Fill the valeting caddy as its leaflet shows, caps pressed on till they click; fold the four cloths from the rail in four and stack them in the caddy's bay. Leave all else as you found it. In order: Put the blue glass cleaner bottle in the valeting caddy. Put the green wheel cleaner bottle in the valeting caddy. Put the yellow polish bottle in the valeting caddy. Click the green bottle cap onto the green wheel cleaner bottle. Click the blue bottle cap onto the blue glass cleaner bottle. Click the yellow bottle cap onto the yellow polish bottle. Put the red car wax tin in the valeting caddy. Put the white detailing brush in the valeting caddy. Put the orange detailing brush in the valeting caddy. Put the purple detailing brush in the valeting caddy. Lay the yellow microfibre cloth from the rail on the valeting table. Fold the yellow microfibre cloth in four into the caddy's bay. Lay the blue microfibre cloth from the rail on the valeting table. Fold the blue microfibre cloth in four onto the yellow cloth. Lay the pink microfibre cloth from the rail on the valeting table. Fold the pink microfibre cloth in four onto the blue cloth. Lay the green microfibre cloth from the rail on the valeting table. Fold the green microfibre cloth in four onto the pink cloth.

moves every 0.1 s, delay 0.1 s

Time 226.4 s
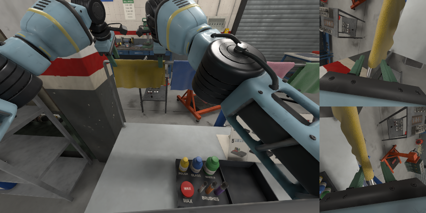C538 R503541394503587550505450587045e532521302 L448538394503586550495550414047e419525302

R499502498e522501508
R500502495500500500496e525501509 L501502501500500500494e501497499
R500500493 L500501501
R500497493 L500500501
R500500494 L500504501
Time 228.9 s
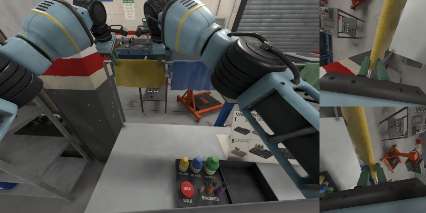C538 R502541391503587550505450587020e545521307 L449540394503587550495550414020e420524302

hold
hold
hold
hold
hold
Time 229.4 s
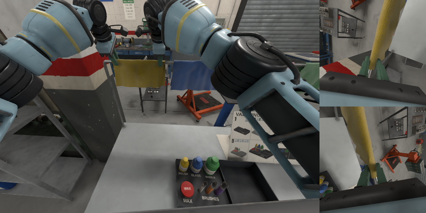C538 R502541391503587550505450587019e545521307 L449540394503587550495550414019e420524302

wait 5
L500500500
R500499500
L500499499
R500498499 L500498499
R500497499 L500498499
R500497498 L500497498
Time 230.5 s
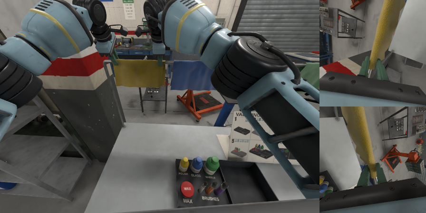C538 R502540390503587549505451587019e545520306 L449540394503587550495550414019e419524301

R500496498
L500497498
R500498499 L500497499
R500498499 L500498499
R500497498 L500498499
